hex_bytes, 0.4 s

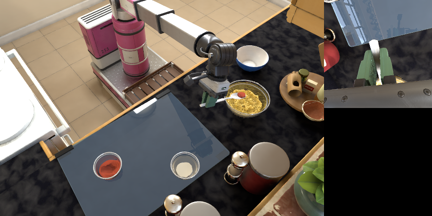R 136 716 554, -17 94 -30, -48 18 86, 11. Camera 1790, -4 80 60, 100 4 0

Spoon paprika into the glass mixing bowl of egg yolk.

70A8396E0AF7A02847FFF
